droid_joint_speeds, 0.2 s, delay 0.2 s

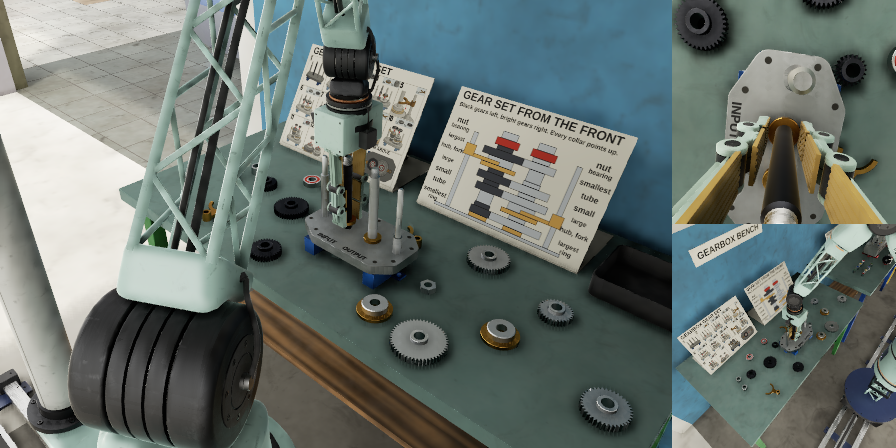R joints -29 40 111 0 29 119, 659 347 99, -1 -1 -100, 100 1 -1, 36. Torso joints 155. Camera -160 -394 798, 61 57 -55, 69 -73 0

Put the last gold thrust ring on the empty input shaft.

[0.00, 0.00, 0.00, 0.00, 0.00, 0.00, 0.85, 0.000]
